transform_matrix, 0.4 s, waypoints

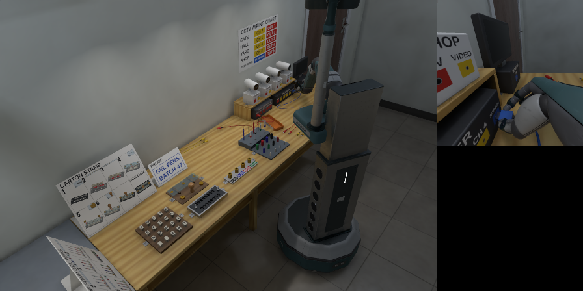R 803 -203 40, 68 33 -66, 47 -88 4, 6, tips 15 31 124, 19 60 125, 6 45 63. Base. Camera -1247 1003 1243, 78 -20 -59, -30 -95 -6
matrix: 0.569 0.469 0.676 0.803 0.333 -0.883 0.332 -0.203 0.752 0.036 -0.658 0.040; gripper: 0.006; thumb: 0.015 0.031 0.124; index: 0.019 0.060 0.125; middle: 0.006 0.045 0.063
base: 0.000 0.000 0.000

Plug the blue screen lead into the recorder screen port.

matrix: 0.569 0.461 0.681 0.805 0.330 -0.887 0.324 -0.201 0.753 0.040 -0.657 0.040; gripper: 0.000; thumb: 0.021 0.063 0.111; index: 0.021 0.030 0.109
base: 0.000 0.000 0.001
